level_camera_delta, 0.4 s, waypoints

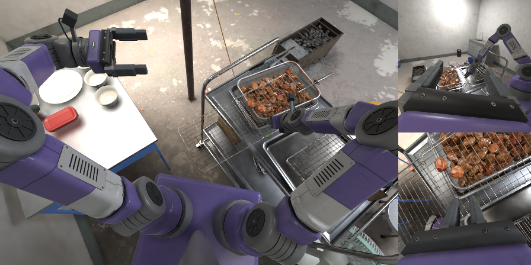R 327 771 394, -7 88 47, 99 0 14, 25. L -145 374 388, 99 7 9, 8 12 -99, 94. Camera 928, 0 92 40, 100 0 0

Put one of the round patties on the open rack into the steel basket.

R476485590501452501533 L500500500
